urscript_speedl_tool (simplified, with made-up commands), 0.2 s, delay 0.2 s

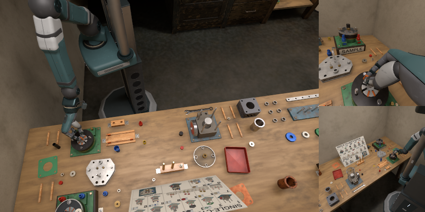R -402 903 333, 38 86 -34, -65 -2 -76, 0, tips 15 37 124, 17 52 125, 7 45 63. Base. Camera 1014, -1 87 49, 100 1 0

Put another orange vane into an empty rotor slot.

speedl(in_tool([-0.003, -0.001, 0.007, 0.00, 0.00, 0.00]), a=5)
rq_move(253)
set_thumb([0.000, 0.000, 0.000])
set_index([0.000, 0.000, 0.000])
set_middle([0.000, 0.000, 0.000])
set_base([0.000, 0.000, 0.00])
